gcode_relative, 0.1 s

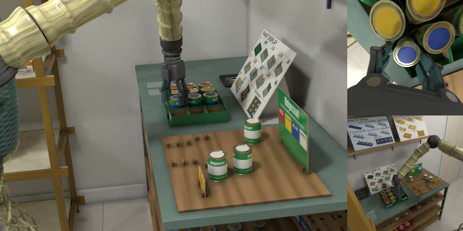R 811 11 929, 0 -1 -100, 22 -97 1, 71. Base. Camera -255 -1405 1574, 55 74 -37, 79 -61 -5

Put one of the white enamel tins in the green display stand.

G91 G1 X-0.3 Y-1.3 Z11.8
